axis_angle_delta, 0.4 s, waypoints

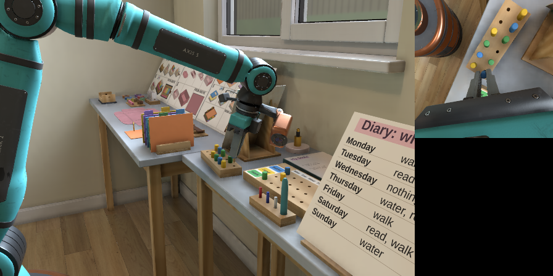R 672 -209 69, -12 25 -96, 91 41 0, 12. Camera -9 -943 404, 60 75 -28, 78 -62 -2

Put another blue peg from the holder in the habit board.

position: 1.2 -6.5 4.9; gripper: 0.0
